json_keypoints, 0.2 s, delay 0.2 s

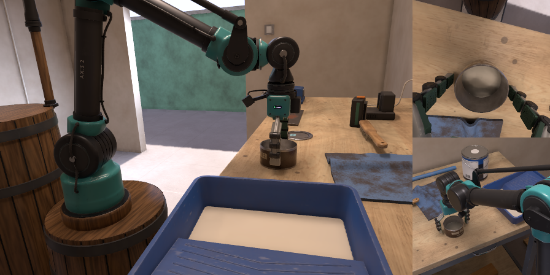R 726 86 21, 0 0 -100, 0 100 0, 116. Camera 834 -647 306, -37 88 -30, 93 37 -6
{"arm": {"points": [726.8, 85.5, 141.1, 726.4, 17.8, 21.0, 726.5, 153.7, 21.2]}}

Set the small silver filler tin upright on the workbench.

{"arm": {"points": [726.2, 85.6, 145.9, 725.8, 17.9, 25.7, 726.0, 153.9, 26.0]}}
